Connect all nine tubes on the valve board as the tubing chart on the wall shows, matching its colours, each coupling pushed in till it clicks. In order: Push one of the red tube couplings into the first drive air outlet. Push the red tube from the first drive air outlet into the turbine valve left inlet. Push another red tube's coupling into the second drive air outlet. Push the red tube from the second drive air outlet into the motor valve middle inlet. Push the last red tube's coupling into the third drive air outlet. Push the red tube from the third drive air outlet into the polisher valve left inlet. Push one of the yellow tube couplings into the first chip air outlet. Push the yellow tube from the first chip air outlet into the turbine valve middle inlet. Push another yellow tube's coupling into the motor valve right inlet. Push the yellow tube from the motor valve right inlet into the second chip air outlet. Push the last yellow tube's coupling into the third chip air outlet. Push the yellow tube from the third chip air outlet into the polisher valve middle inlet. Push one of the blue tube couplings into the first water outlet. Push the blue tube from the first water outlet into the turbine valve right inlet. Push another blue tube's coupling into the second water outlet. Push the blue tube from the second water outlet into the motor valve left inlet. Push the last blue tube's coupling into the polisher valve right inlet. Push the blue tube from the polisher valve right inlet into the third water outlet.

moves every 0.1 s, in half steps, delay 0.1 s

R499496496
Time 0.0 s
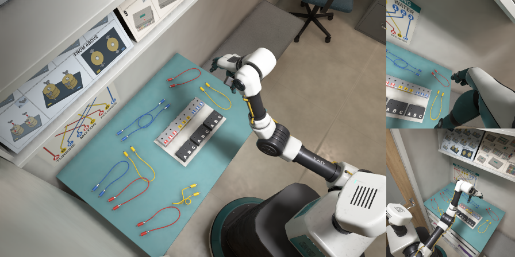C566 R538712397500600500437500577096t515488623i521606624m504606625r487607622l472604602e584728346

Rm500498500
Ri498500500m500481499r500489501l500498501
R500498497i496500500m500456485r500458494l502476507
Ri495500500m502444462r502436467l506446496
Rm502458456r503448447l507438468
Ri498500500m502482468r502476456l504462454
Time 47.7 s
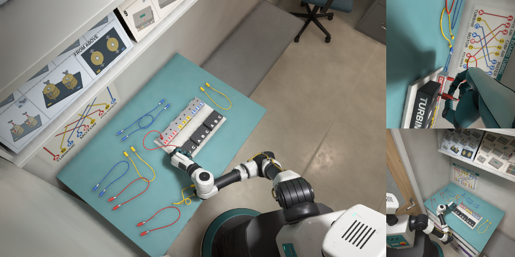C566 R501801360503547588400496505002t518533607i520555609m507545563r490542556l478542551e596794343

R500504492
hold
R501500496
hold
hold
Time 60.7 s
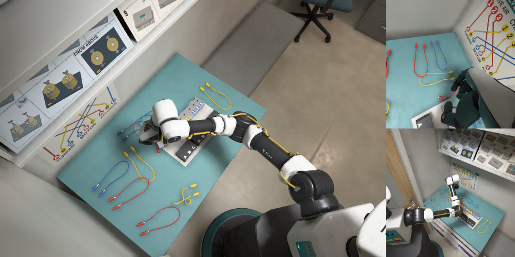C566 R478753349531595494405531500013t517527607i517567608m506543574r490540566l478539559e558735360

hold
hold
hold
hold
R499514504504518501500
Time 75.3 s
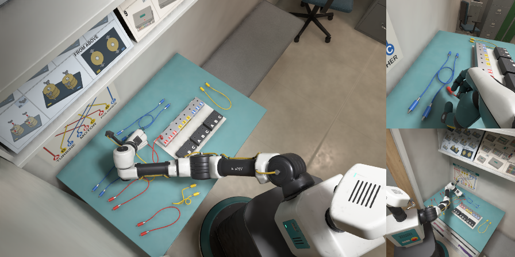C566 R448803375467587536572499569013t517527606i517567607m506543575r490541566l478539559e524762329

R564520511505528507500
R539508506
R517500503500506500500l501500500
hold
hold
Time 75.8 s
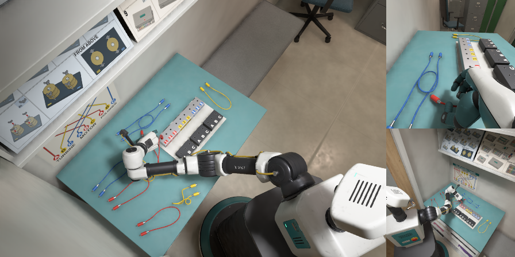C566 R459807377470585544583500556013t517527606i517567607m506543575r490541566l479539559e531769334

hold
Rl500500501
R502496499
R500498500
R499498498
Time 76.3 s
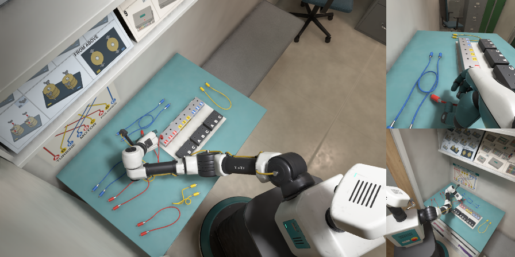C566 R459807377471585544583500556013t517527606i517567607m506543575r490541566l479539560e531768334

hold
R502496499
Rl500500499
hold
R499504508500496500500
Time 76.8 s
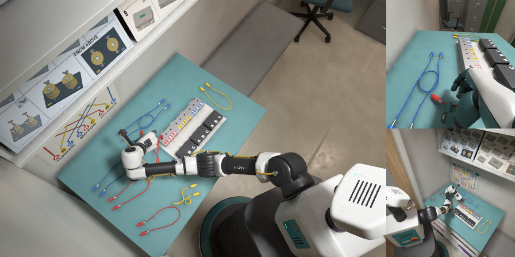C566 R458807377471585544583500556013t517527606i517567607m506543575r490541566l479539560e530768333

R488522528501490502500l501500500
R481538543501488502500
R482544537500490500500
R489538523
R497526507
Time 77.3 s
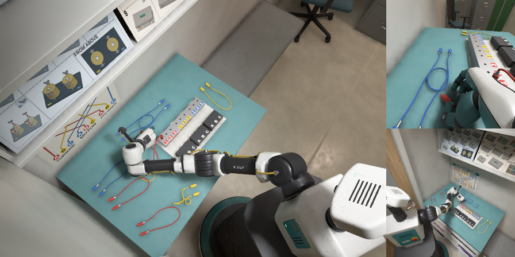C566 R454815385468585542579500561013t517527606i517567607m506543575r490541566l479539560e528766333

R502514499500500503500
R503508498
Rl499500500
R506504498
Rl499500501
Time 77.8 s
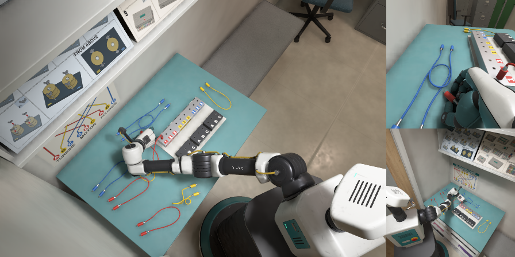C566 R453818385467585542579500561013t517527606i517567607m506543575r490541566l479539559e526764331

hold
hold
R509498496
R511498495
hold
R511500495l499501501
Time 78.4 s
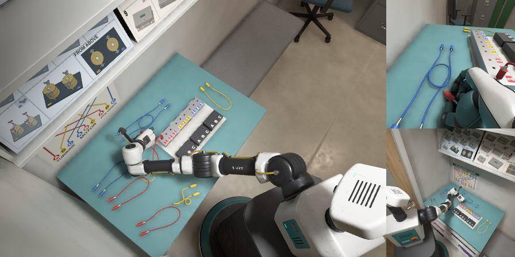C566 R454818385467585541579500561013t517527606i517567607m506543575r490541566l479539559e526765331

hold
hold
Rt500505500i500495500l500500501
hold
hold
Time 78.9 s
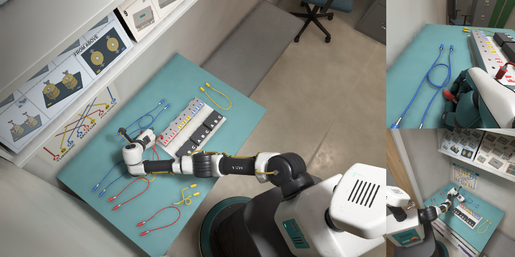C566 R454818385467585542579500561010t517529606i517565608m506543575r490541566l480539559e527765331

R509502496i500495500
hold
Rt500498500i500499500
Rt501502499i501497498m500500499r500500499l499501500
Rt501505498i501494497m500500497r500500497l499500498
